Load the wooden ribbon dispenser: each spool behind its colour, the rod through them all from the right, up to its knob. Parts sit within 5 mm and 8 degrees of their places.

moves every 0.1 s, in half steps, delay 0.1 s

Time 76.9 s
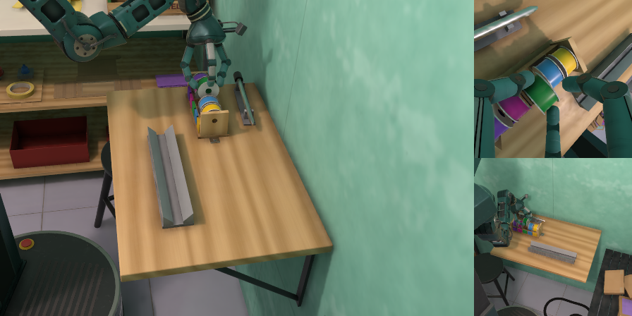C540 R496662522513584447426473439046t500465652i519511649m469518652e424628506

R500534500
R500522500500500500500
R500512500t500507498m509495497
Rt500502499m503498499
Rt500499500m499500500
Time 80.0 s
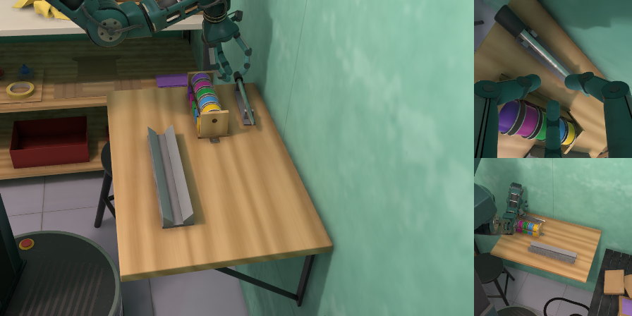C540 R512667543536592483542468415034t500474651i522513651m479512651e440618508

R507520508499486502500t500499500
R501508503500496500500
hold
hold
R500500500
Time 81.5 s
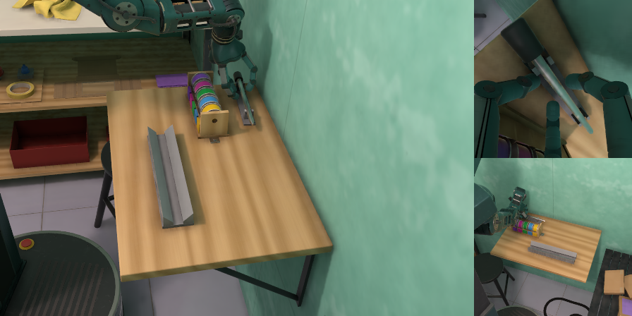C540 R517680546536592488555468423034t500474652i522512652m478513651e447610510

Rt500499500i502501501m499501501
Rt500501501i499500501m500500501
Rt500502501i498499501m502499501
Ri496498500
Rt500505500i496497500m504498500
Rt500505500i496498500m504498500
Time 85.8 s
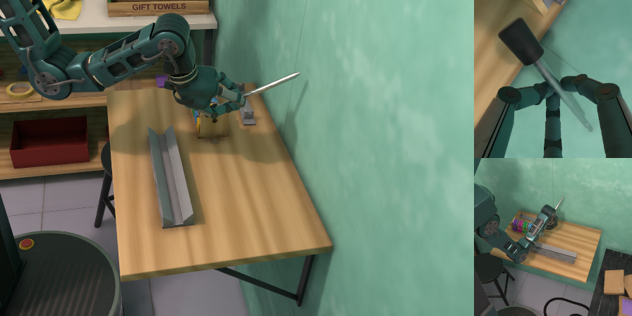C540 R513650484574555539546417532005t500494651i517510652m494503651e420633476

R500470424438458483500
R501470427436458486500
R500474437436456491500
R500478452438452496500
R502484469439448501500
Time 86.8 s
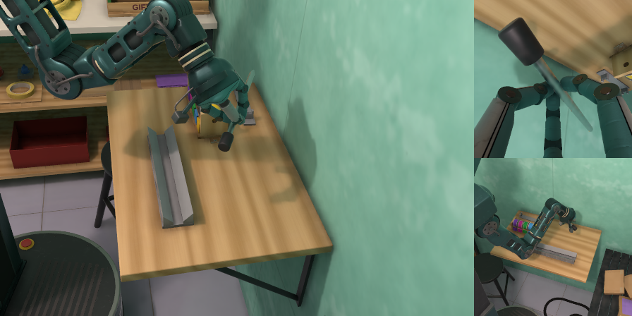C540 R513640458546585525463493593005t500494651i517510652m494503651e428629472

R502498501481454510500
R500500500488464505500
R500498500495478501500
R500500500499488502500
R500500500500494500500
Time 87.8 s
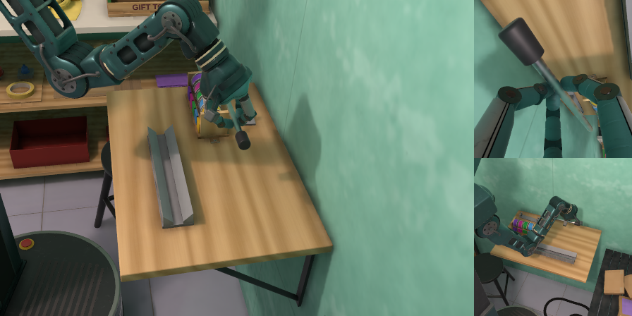C540 R513643459529592525429504571005t500494651i517510652m494503651e431628471

R499574506
R498584508500500500500
R498584508
R499578506
R498562503
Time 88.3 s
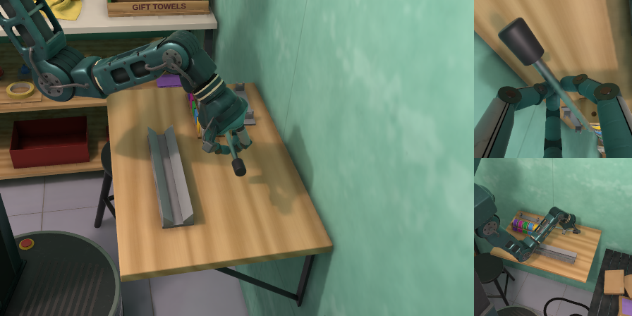C540 R513662460529592525429503570005t500494651i517510652m494503651e423632473

R498546503
R499526502
R500512500
hold
R498500499
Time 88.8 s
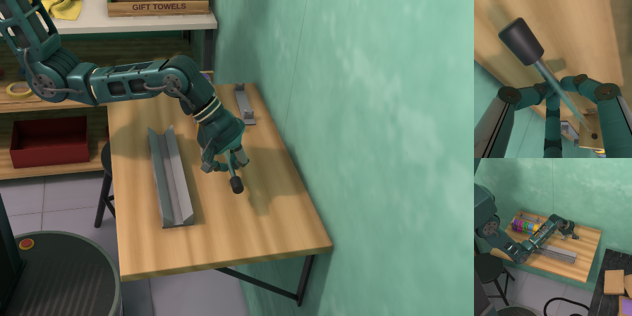C540 R513673461529592525429503571005t500494651i517510652m494503651e420633474

hold
hold
R500498500
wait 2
R500500500502498501500
R500500500503498502500
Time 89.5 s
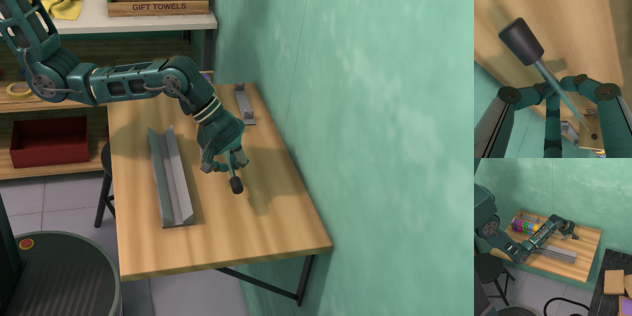C540 R512673461529592525429503571005t500494651i517510652m494503651e420633474

R500500500505498503500
R499500506506498501500
R498500515506498501500
R495500525
R492498534
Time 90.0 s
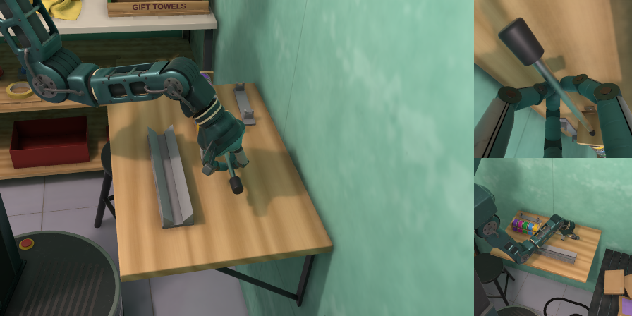C540 R512674462527592530428499569005t500494651i517510652m494503651e421633474

R489498540
R488500544
R490500545
R488500544
R489498542502500501500
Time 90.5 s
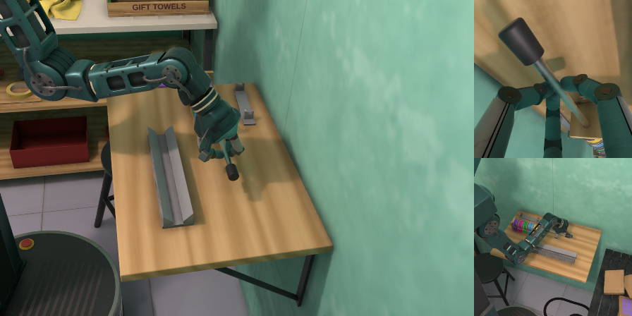C540 R510674473527592530428499569005t500494651i517510652m494503651e418635477

R489500542
R491500543
R489500542
R491498539
R493500533
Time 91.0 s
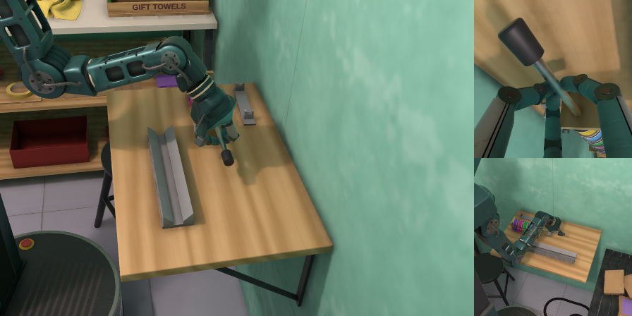C540 R507673485527592530428498569005t500494651i517510652m494503651e415636481

R494500522
R496500511
R499500506t500507496i489494495m509495494
Rt500499500i499500500m501500500
Ri501500500m499500500
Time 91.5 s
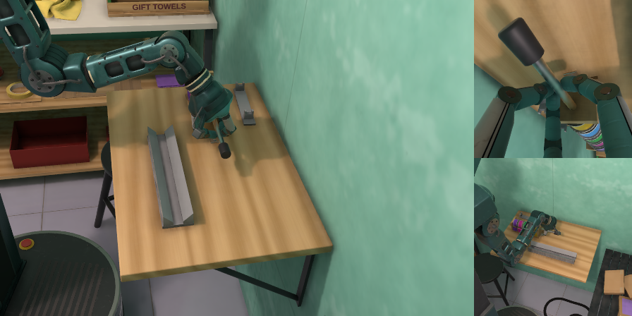C540 R506674490527592530428498569006t500493651i517510652m494504651e413636483

Rt500499500i501501500m499501500
Rt500498499i501501499m498501499
Ri501501499m498501499
Rt500489500i507504499m489506500
Rt500486501i509505500m487508501
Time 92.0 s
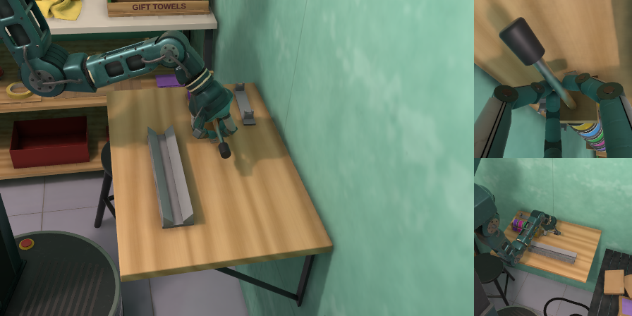C540 R506673490526592530428498569012t500490651i520511652m491505651e414636483

Rt500488501i506504500
Ri502501500
Rt500497501i498499501
Ri497498500
Ri496498500
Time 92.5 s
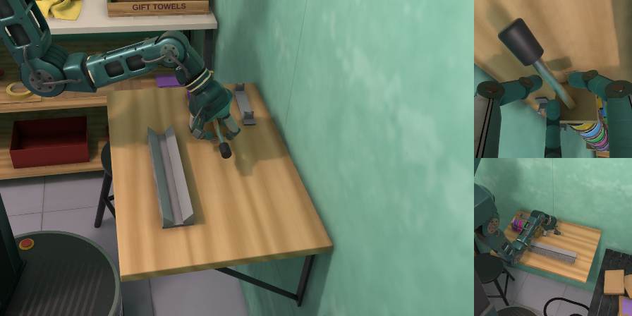C540 R506674490526592530428498569036t500476652i527515652m479512652e414636483

Ri496498500
hold
R498496499t500497500i501501500m497502501
R498492499
R498480496499502502500m498501500
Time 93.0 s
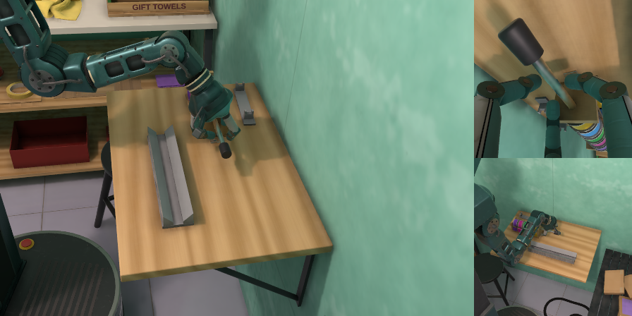C540 R506673490527592530428498569035t500474653i522513653m478513652e413636482

R498464492500504504500
R498452483503510511500
R502448469506520517500
R505456459508526523500
R507474456511528525500
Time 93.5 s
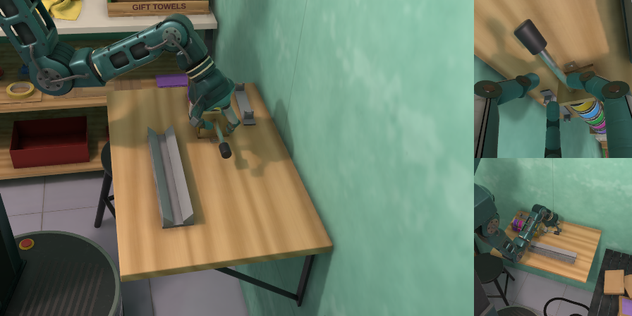C540 R505663486522593530434491575039t500472653i524514653m476514652e420634482

R509492457511528525500
R511506458511526525500
R512522459512526523500
R514542460513526521500
R511554469512522516500
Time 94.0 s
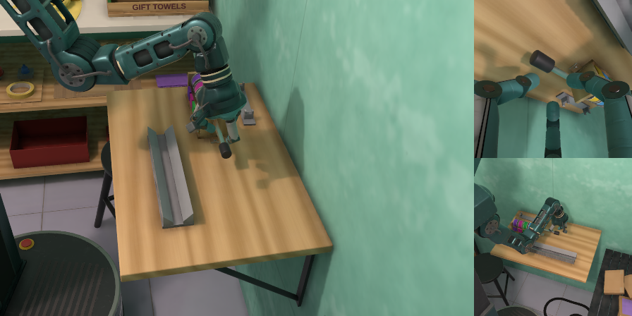C540 R507662475510593536459470586039t500472653i524514653m476514652e433627476

R508554482507512508500
R504544493t500502499i498499499m502499499
R501526498500502500500t500506498i493496498m507496498
R500512500t500502499i498499499m502499499
Rt500505499i494496498m506497498
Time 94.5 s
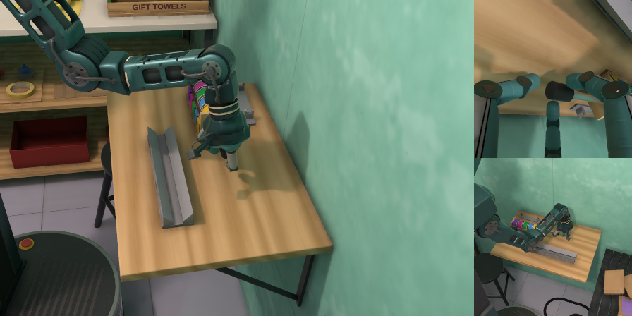C540 R509674470506591541471462588035t500474652i522513652m478513651e436625473

Rt500498501i502501501m497502501
R500500500t500500501i500500501m499501501
Rt500505501i503502501m497502502
Rt500508501i501501501
Rt500502499i495497499m504497499
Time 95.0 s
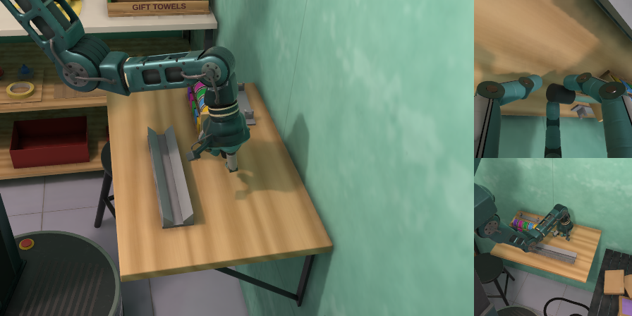C540 R509675470506591541472462588031t500477652i521512652m478512652e436625473

Rt500501500i499499500m502499500
Rt500504500i495497500m506497500
Rt500504501i501501501m499501501
Rt500501500i499499500m501499500
Rt500503498i494496497m507496497
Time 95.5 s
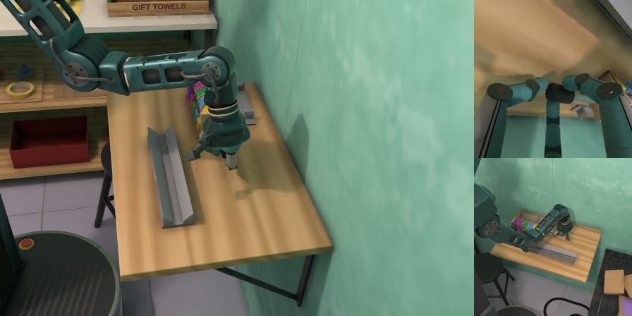C540 R509675470506591541472462588024t500484653i519511653m481511653e436625473

Rt500507495i488493493m513493493
Rt500509495i486492492m515492492
hold
Rt500506497
hold
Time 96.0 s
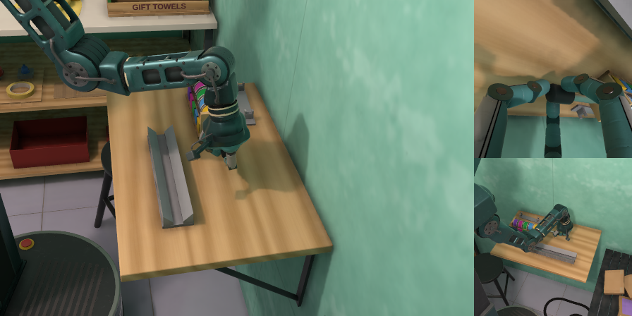C540 R509675470506591541472462588019t500487650i518510651m482510652e436625474

hold
R498500511
R495500520
R490500533
R487500546
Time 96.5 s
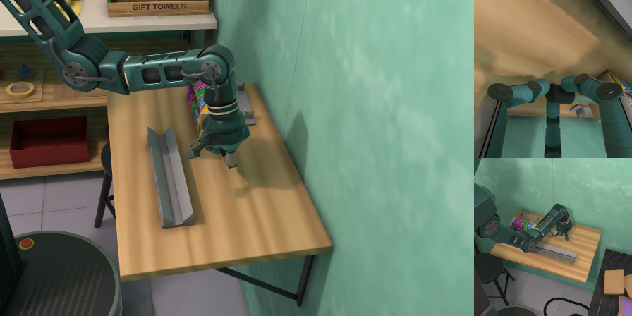C540 R509675472506591541472462588020t500487650i518510651m482510652e435626474

R485502549
R487502546
R491502536
R493500528
R493500524
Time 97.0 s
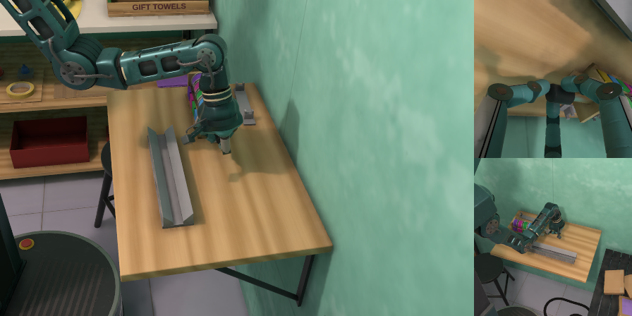C540 R505675484507591541472463588019t500487650i518510651m482510651e432628479

R495502520
R496502519
R497502517
R495502516
R494500518
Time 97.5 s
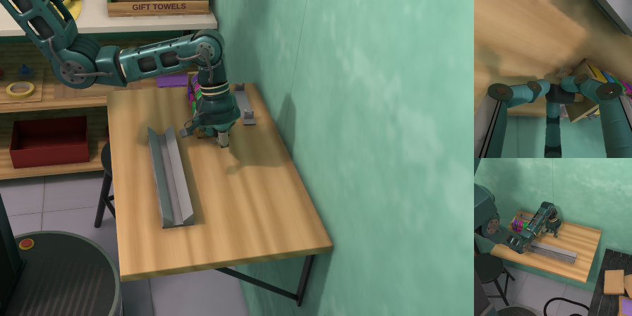C540 R504675489507591541472462588019t500487650i518510651m482510651e431629481

R496500519
R496502519
R497500517
R495500516
hold
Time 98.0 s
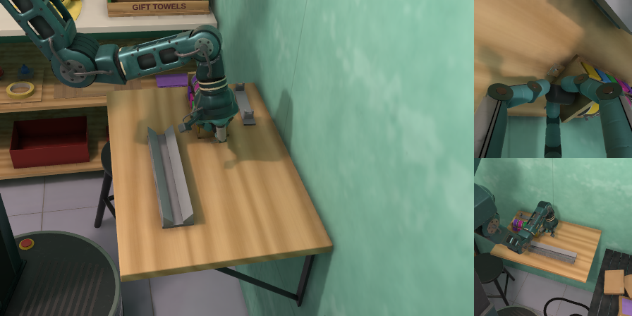C540 R503675493506591541472462588019t500487650i518510651m482510651e430629483

R500500504
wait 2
R499500502
Ri486493493m514494493
Ri486493493m514494493
Ri486493493m514494493
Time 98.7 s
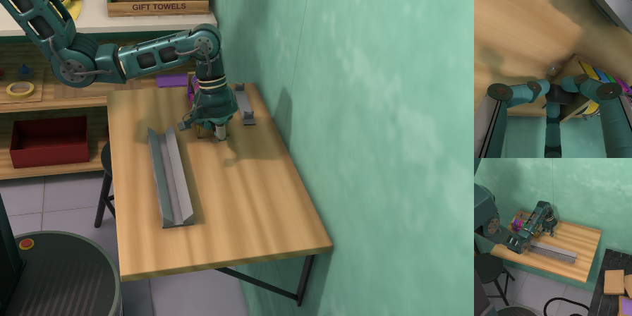C540 R503675494506591541472462588021t500486651i518511652m482511652e429629483

Rt500503498i491496496m509496496
Rt500501500i498499500m502499500
Rt500499500i501500500m499500500
Rt500499500i501501500m499501500
Rt500498500i502501500m499501500
Rt500497500i502501500m498501500
Ri502501500
Rt500498500
Ri499500500
Rm501499500
R501496498t500496501i499500500m501500500
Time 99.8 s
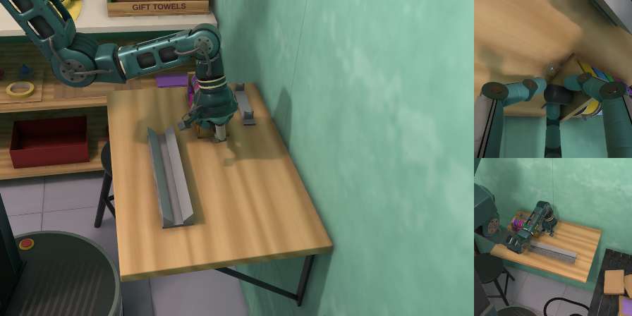C540 R503675495506591541472462588028t500481651i521512652m479512652e429629484

R500490496t500495501i501500500m500500501
R505476491m499500500
R517448480t500497501i501501501
R529428470t500494501i504502501m496502500
R535428467t500489500i509505500m491505500
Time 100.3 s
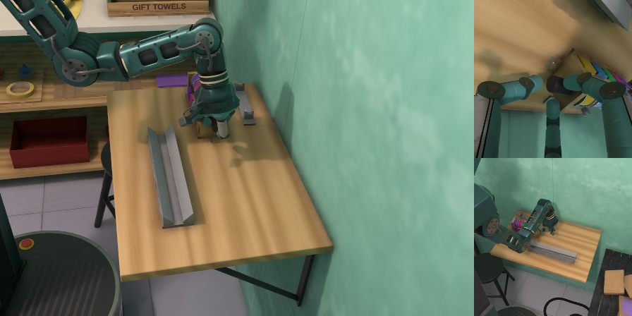C540 R504669492507591541472462588032t500476652i521512652m479512652e432628483

R537434468t500485500i513507500m487508500
R538436471
R536442474
R527456481
R517474487
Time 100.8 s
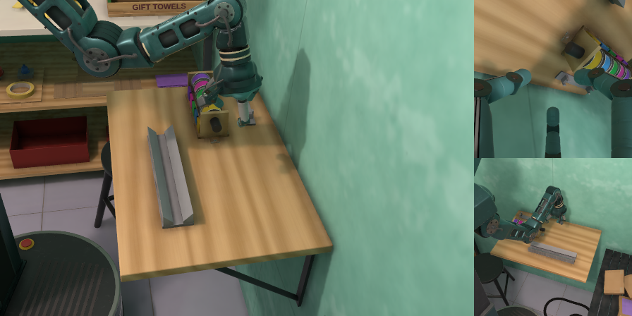C540 R514651484506591541472462588062t500460652i534520652m466520652e445619479

R506488494
hold
hold
hold
hold
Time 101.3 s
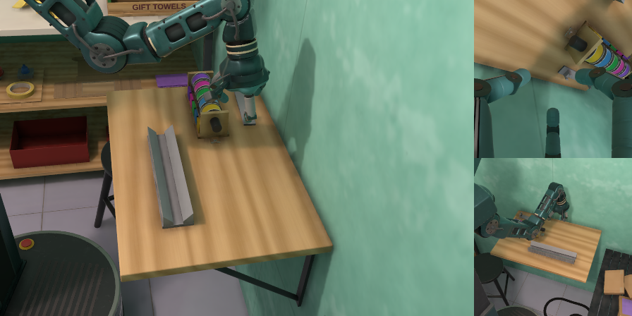C540 R516648482506591541472462588064t500460652i535520652m465520652e447617478

hold
hold
hold
hold
hold
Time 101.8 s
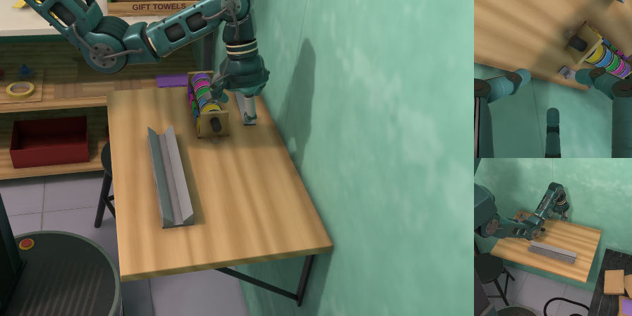C540 R516648482506591541472462588064t500460652i535520652m465520652e447617478

done
